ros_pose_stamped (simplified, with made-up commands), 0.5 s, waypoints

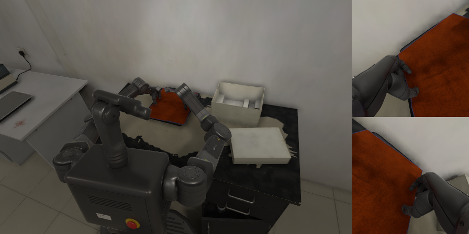R 707 -80 44, 2 4 -100, 99 -13 1, 27, tips 15 17 124, 15 75 125, 6 44 74, -10 40 66, -21 39 59. L 735 126 45, 1 -6 -100, -99 14 -2, 26, tips 15 -19 125, 15 -76 125, 6 -44 74, -10 -40 66, -21 -39 60. Base. Camera -209 -303 870, 68 23 -70, 22 -97 -10
right_pose: {position: {x: 0.7067, y: -0.0800, z: 0.0444}, orientation: {x: -0.752, y: -0.659, z: -0.022, w: 0.010}}
right_gripper: {position: 0.0273}
right_thumb: {thumb_x: 0.0152, thumb_y: 0.0173, thumb_z: 0.1244}
right_index: {index_x: 0.0149, index_y: 0.0755, index_z: 0.1253}
right_middle: {middle_x: 0.0061, middle_y: 0.0435, middle_z: 0.0739}
right_ring: {ring_x: -0.0096, ring_y: 0.0397, ring_z: 0.0663}
right_little: {little_x: -0.0213, little_y: 0.0386, little_z: 0.0591}
left_pose: {position: {x: 0.7345, y: 0.1262, z: 0.0447}, orientation: {x: 0.657, y: -0.754, z: 0.024, w: 0.014}}
left_gripper: {position: 0.0259}
left_thumb: {thumb_x: 0.0148, thumb_y: -0.0188, thumb_z: 0.1246}
left_index: {index_x: 0.0150, index_y: -0.0759, index_z: 0.1255}
left_middle: {middle_x: 0.0062, middle_y: -0.0436, middle_z: 0.0743}
left_ring: {ring_x: -0.0098, ring_y: -0.0403, ring_z: 0.0659}
left_little: {little_x: -0.0212, little_y: -0.0392, little_z: 0.0596}
base: {forward: 0.0000, left: 0.0000, turn_left: 0.000}

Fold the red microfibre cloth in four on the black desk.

right_pose: {position: {x: 0.7068, y: -0.0796, z: 0.0376}, orientation: {x: -0.752, y: -0.659, z: -0.022, w: 0.010}}
right_gripper: {position: 0.0167}
right_thumb: {thumb_x: 0.0152, thumb_y: 0.0245, thumb_z: 0.1245}
right_index: {index_x: 0.0150, index_y: 0.0666, index_z: 0.1254}
right_middle: {middle_x: 0.0061, middle_y: 0.0435, middle_z: 0.0740}
right_ring: {ring_x: -0.0096, ring_y: 0.0397, ring_z: 0.0664}
right_little: {little_x: -0.0205, little_y: 0.0384, little_z: 0.0583}
left_pose: {position: {x: 0.7336, y: 0.1270, z: 0.0379}, orientation: {x: 0.659, y: -0.751, z: 0.027, w: 0.013}}
left_gripper: {position: 0.0140}
left_thumb: {thumb_x: 0.0149, thumb_y: -0.0269, thumb_z: 0.1247}
left_index: {index_x: 0.0152, index_y: -0.0663, index_z: 0.1255}
left_middle: {middle_x: 0.0061, middle_y: -0.0437, middle_z: 0.0746}
left_ring: {ring_x: -0.0099, ring_y: -0.0403, ring_z: 0.0659}
left_little: {little_x: -0.0210, little_y: -0.0392, little_z: 0.0597}
